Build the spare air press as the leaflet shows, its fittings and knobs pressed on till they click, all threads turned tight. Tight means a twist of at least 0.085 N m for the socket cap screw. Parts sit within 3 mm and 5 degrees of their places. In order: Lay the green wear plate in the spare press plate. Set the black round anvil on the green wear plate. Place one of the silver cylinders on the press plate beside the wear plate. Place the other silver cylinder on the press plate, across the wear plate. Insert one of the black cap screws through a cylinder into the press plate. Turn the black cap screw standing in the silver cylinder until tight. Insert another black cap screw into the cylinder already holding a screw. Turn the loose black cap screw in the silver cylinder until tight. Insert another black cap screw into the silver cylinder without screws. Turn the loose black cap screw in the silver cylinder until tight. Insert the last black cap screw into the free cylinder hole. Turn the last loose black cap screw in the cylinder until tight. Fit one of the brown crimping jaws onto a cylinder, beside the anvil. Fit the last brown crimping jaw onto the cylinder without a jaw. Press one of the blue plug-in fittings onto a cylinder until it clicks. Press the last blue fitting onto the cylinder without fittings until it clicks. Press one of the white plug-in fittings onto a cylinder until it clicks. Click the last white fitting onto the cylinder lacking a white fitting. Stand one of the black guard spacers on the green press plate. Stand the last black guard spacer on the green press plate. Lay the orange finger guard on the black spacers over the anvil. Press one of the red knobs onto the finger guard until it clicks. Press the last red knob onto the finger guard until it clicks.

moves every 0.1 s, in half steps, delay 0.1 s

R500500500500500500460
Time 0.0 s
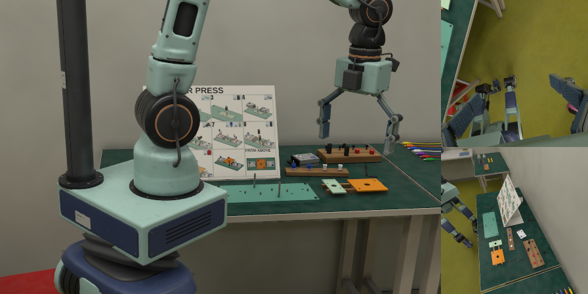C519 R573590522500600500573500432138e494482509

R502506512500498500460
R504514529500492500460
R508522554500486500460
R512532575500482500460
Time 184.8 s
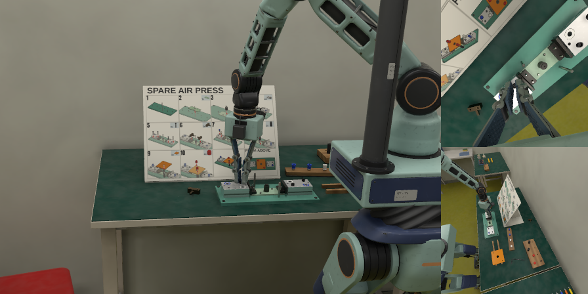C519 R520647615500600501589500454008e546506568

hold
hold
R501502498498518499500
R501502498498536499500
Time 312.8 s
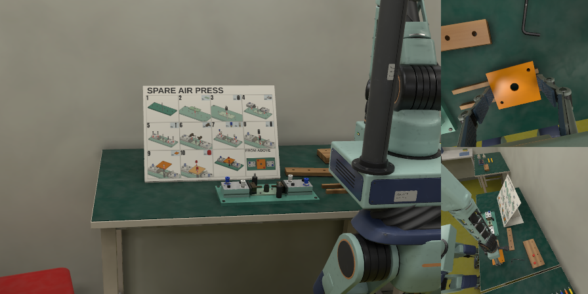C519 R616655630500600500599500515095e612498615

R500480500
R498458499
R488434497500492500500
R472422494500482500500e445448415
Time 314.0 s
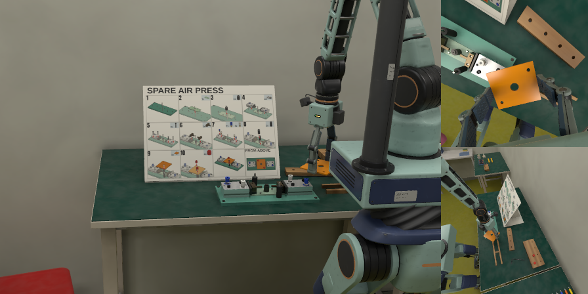C519 R575638622501600500555499583095e587486590

R388500476499436502500
R388500476500436500500
R397500477500438500500
R408502480499446502500
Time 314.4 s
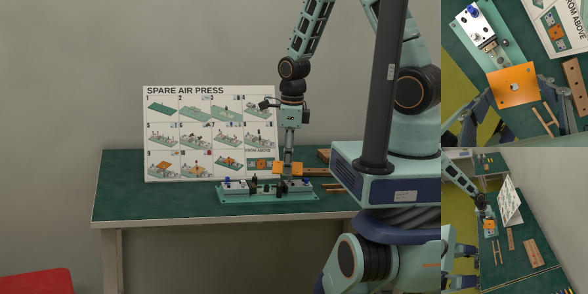C519 R550638617502600501509499600095e578489587

R439514489499466502500
R469524496499482502500
R490520498
hold
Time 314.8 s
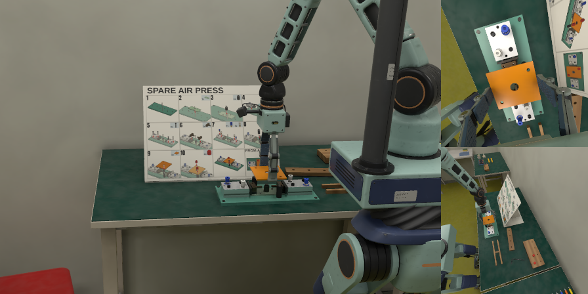C519 R539641614501600500485500599095e571493588

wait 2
R500500500
R498502499
R499506497499500502500
R499508497
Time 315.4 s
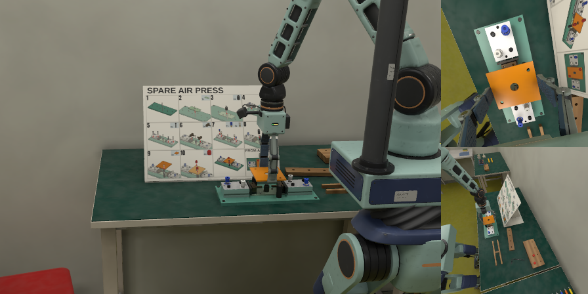C519 R539642614500600500486500599095e570493589

R500508500
R500508500
R500510500
R500510500
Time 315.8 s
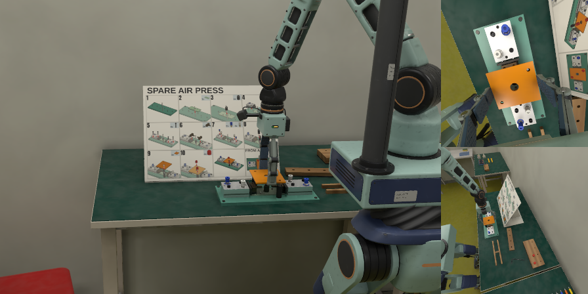C519 R538644614500600500486500599095e570494590

R498510499
R498508499
R500508500
R500510500
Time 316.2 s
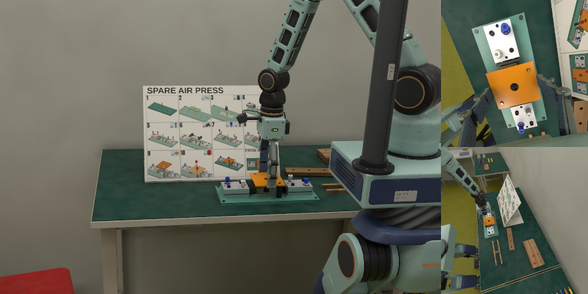C519 R538646614500600500486500599095e568496591

R500510500
hold
R500500500
hold
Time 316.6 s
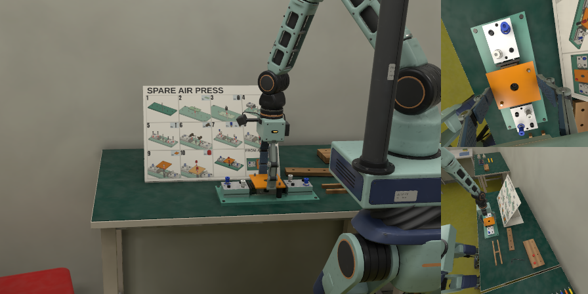C519 R538647614500600500486500599095e568497592

hold
hold
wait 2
R500500500500500500510
hold
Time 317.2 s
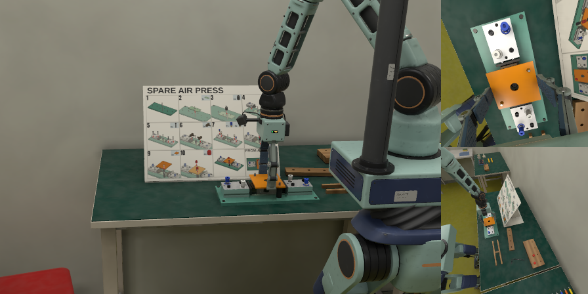C519 R538647614500600500486500599095e568496592

hold
hold
R500488500
R502468501
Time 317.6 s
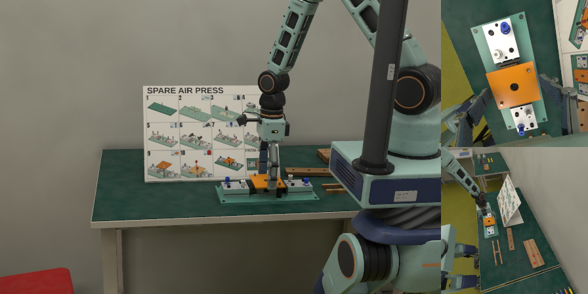C519 R538647614500600500486500599106e568496592

R519452512
R546452530
R568464549500500500460
R580482563500500500460
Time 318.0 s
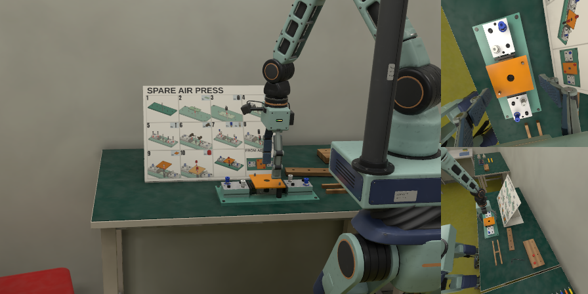C519 R543638617499600500486500599106e576491589

R581496570499500497460
R578500573499500497460
R577500574501500498460
R576500576503500499462
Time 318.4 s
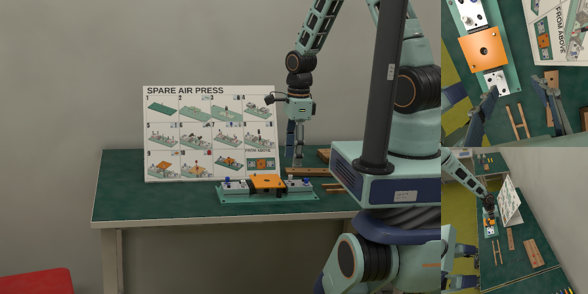C519 R560636632500600499486501599068e587489597

R574500575
R573500577
R576500576
R576500576
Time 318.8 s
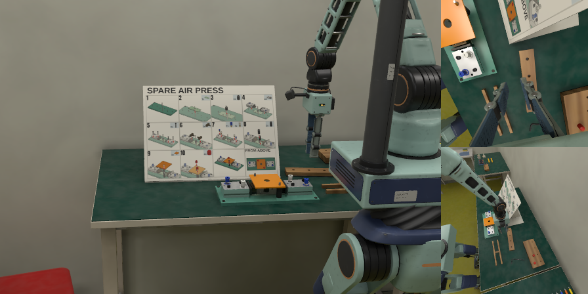C519 R577636649500600500485500599030e596492605

R578500577e533520534
R576500576
R575500578
R574498575
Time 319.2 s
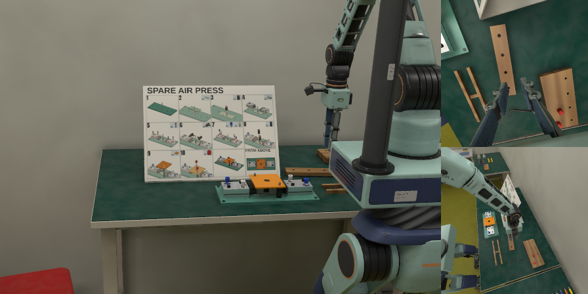C519 R594636666500600500485500599030e605496613

R576498576
R572500575
R574500575
R571500572
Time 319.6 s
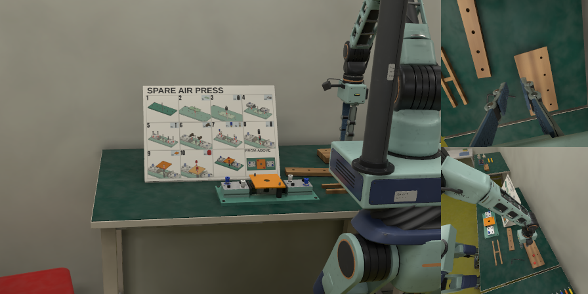C519 R610636683499600500485500599030e614503621

R561508561
R537522535
R515524515
R504512506
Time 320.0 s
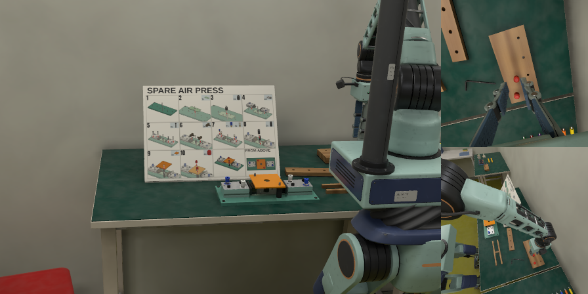C519 R623638695499600499485501599030e621512627

hold
hold
hold
R496520498
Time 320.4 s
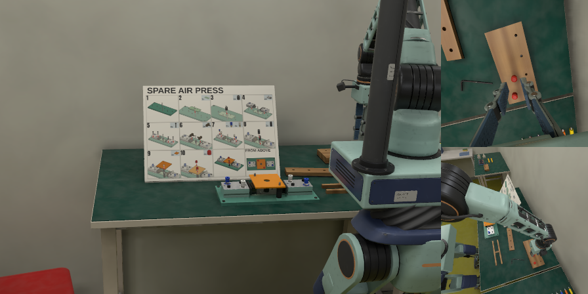C519 R623640696500600500485500599030e621513628

R494540499
R496546500
R499536502
R501520498
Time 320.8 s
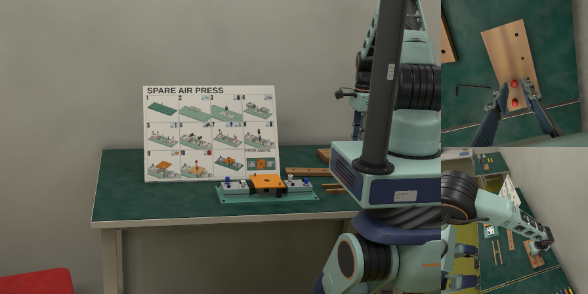C519 R623647696500600500485500599030e621516631

R500506500
hold
R500500500500500500471
hold
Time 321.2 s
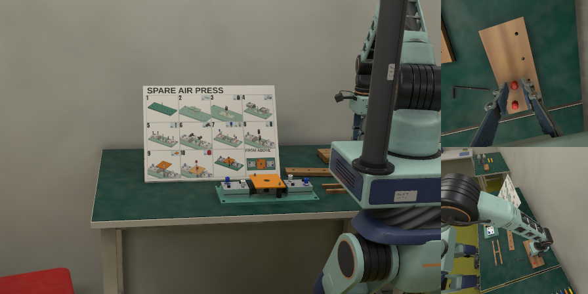C519 R623649696500600500485500599030e621518632

hold
hold
hold
hold
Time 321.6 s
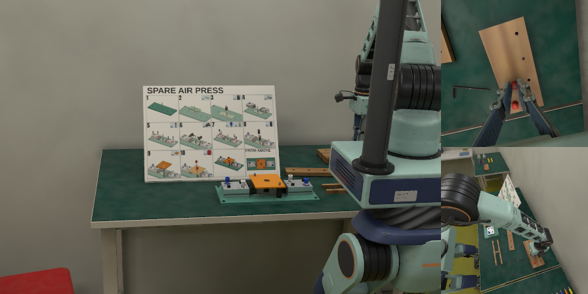C519 R623649696500600500485500599015e621518632

hold
hold
R500478500
R495454496
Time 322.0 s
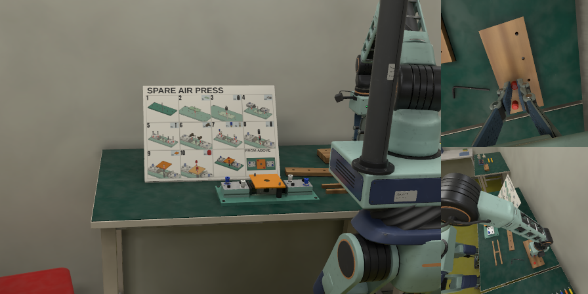C519 R623648696500600500485500599015e621518632

R482438477
R462438456
R445460435e462442456
R435486424
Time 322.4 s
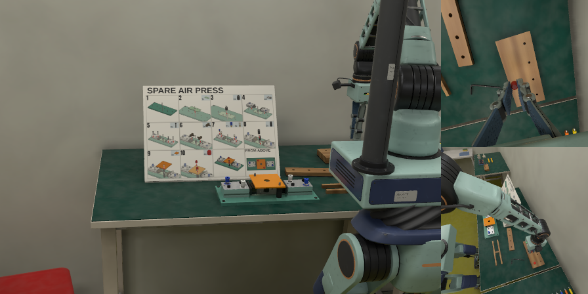C519 R617636689500600501485499599015e619508624

R429498417
R431500418
R430500415
R429500417
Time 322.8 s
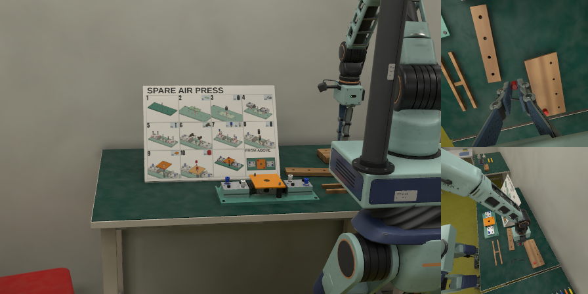C519 R602635671500600501486499599015e610498615

R429498417
R429498417
R429498417
R427500416
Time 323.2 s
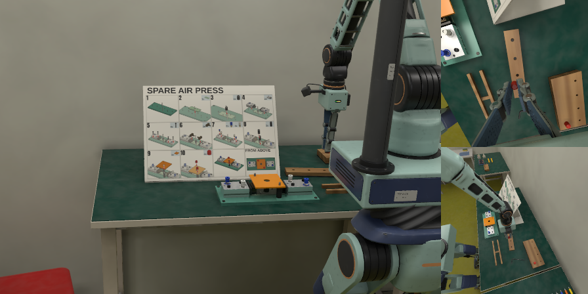C519 R584634650500600501486499599015e600490604

R429500417
R430500415
R431498418
R427498416
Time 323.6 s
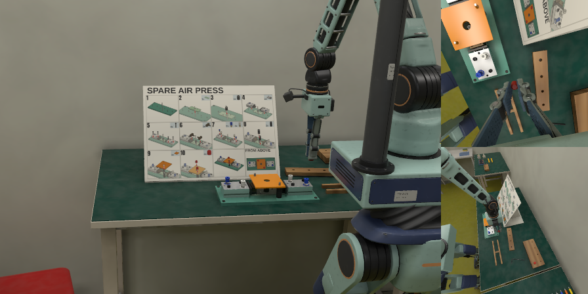C519 R571634634500600501485499599015e593488597

R427498416
R431500418
R432500421497500501500
R435500424
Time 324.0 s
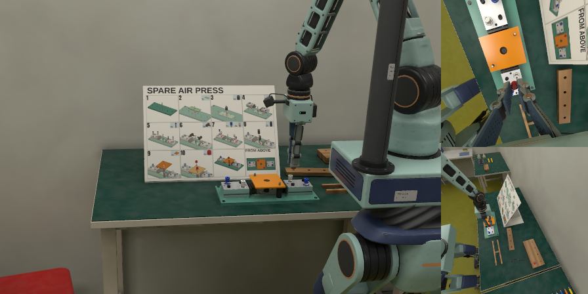C519 R553634614501600501486500599015e583486586

R454512445
R476524470
R491520492
R496508498
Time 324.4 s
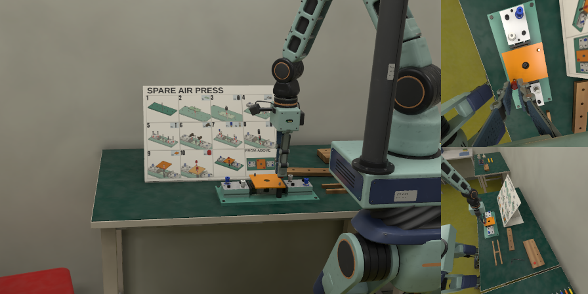C519 R547637606501600500485500599015e578487584

hold
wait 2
R501502503
R501506503
R499508502
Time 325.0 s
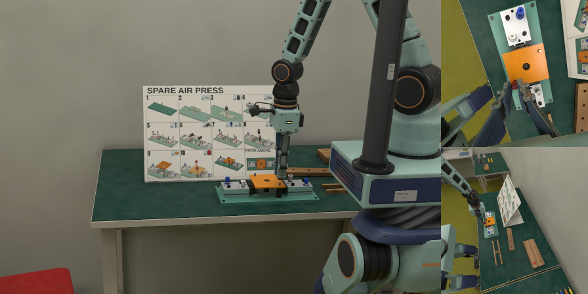C519 R547638606500600500486500599015e577488585

R500508500
R500508500
R500508500
R500510500
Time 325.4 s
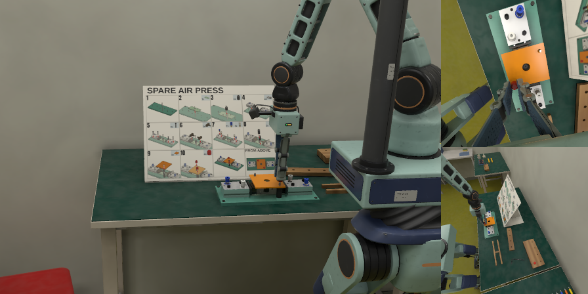C519 R547639606500600500486500599015e576489586

R500510500
R500508500
R500508500
R500508500
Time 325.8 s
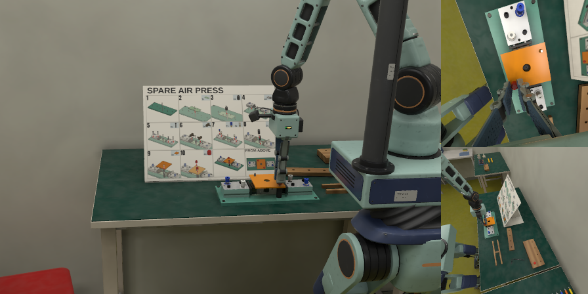C519 R547641606500600500486500599015e574490587

R500508500
R500500500
hold
hold
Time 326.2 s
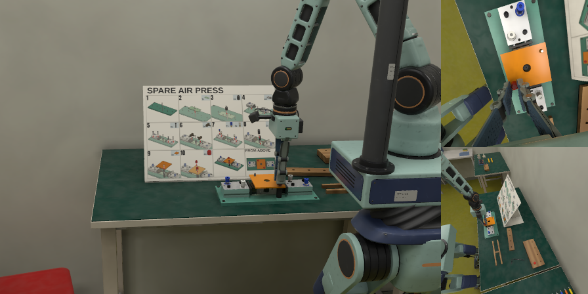C519 R547642606500600500486500599015e574490587

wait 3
R500502500
R500504500
R500506500
R500508500
R500510500
R500514500
R500516500
R500518500
R500520500
R500502500
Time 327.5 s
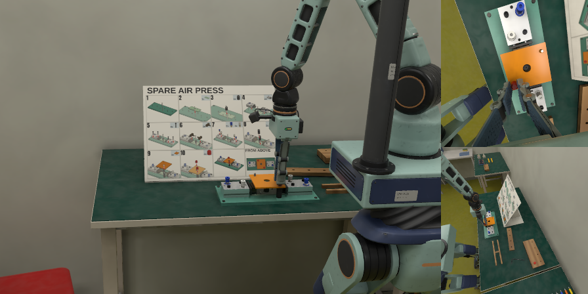C519 R547642606500600500486500599015e574491587

hold
hold
hold
hold
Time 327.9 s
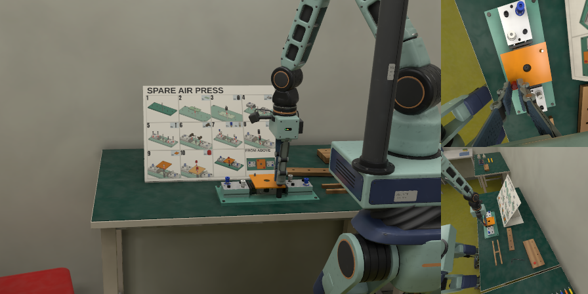C519 R547642606500600500486500599015e574491587

hold
R500498500
R500496500
hold
hold
hold
R500500500
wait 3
R500500500500500500510
hold
hold
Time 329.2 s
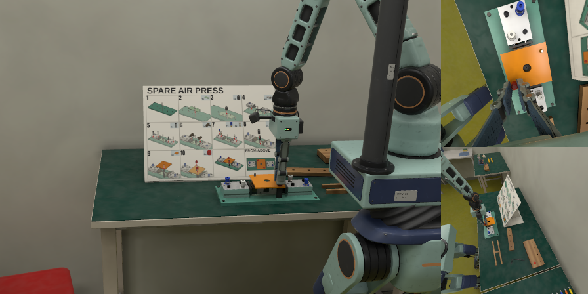C519 R547642606500600500486500599017e574491587

hold
R502492501
R505470504
R518458519500500500505
